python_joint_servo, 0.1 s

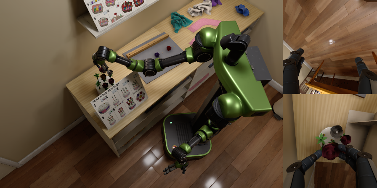R joints 4 54 70 -22 -92 -151, 759 -306 1092, -4 2 -100, -76 65 4, 38, tips 0 -28 145, 12 28 146, -12 28 146. L joints 33 -23 126 -28 -108 -34, 282 427 804, 33 34 -88, -94 6 -33, 126, tips 0 75 145, 12 -74 147, -12 -74 147. Torso joints 605. Base. Camera 546 596 2367, -4 -46 -88, -100 8 1
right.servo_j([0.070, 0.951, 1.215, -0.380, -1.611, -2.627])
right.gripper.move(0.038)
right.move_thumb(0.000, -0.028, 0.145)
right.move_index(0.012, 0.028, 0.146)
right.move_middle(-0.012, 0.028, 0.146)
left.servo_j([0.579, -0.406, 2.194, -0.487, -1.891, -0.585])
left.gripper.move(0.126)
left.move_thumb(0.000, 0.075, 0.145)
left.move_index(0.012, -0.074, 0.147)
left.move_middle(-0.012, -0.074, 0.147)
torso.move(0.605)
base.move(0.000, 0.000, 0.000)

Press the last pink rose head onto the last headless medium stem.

right.servo_j([0.007, 1.049, 0.951, -0.391, -1.454, -2.544])
right.gripper.move(0.024)
right.move_thumb(0.000, -0.019, 0.143)
right.move_index(0.012, 0.020, 0.145)
right.move_middle(-0.012, 0.020, 0.145)
